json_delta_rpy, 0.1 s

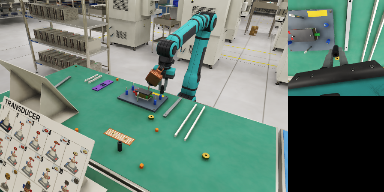R 451 -178 937, 1 1 -100, 17 99 1, 18. Camera 1453 -149 1460, -86 -11 -50, -16 99 6

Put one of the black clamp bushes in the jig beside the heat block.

{"arm": {"position": {"x": -3.5, "y": -24.8, "z": -2.1}, "rotation": {"roll": 0.1, "pitch": -0.1, "yaw": -2.1}, "grip": 0.00}}
